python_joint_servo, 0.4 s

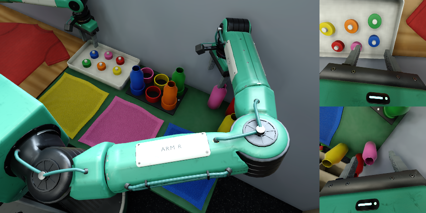R joints 112 52 -115 87 -76 83 -109, 642 -376 196, 0 1 -100, 63 77 1, 79. L joints 87 46 -91 107 87 -87 61, 564 206 105, 0 0 -100, 1 100 0, 60. Torso joints 591. Base. Camera 76 -476 841, 44 26 -86, 56 -83 4
right.servo_j([1.961, 0.909, -2.007, 1.526, -1.320, 1.453, -1.907])
right.gripper.move(0.079)
left.servo_j([1.512, 0.794, -1.587, 1.862, 1.512, -1.522, 1.063])
left.gripper.move(0.060)
torso.move(0.591)
base.move(0.000, 0.000, 0.000)

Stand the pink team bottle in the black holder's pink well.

right.servo_j([1.931, 0.910, -2.026, 1.430, -1.322, 1.434, -2.004])
left.servo_j([1.509, 0.788, -1.589, 1.851, 1.511, -1.521, 1.058])
torso.move(0.592)
